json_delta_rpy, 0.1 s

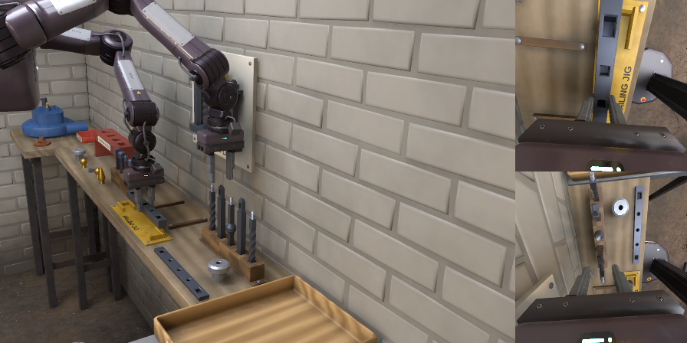R 551 -298 1035, 0 0 -100, -99 -16 0, 40. L 401 -31 868, 0 1 -100, -99 -17 0, 26. Base. Camera 160 -1477 1458, 37 88 -31, 93 -38 3

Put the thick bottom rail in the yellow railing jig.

{"left": {"position": {"x": -6.0, "y": -1.3, "z": -1.7}, "grip": 0.00}}
